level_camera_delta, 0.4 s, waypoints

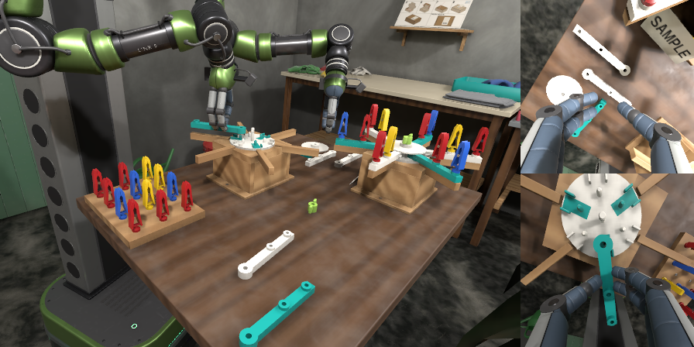R -84 232 784, -1 100 -5, -27 -5 -96, 11, tips 0 -15 145, 12 14 146, -12 14 146. L 214 260 914, 0 100 0, -18 0 -98, 27, tips 0 23 146, 12 -22 147, -12 -22 147. Base. Camera 354, 2 42 91, 100 -5 0

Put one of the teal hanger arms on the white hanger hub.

R499516498499500501489t500509497i500493497m500492498 L500500500500500500501t500500500i500500500m500500500 B500500500
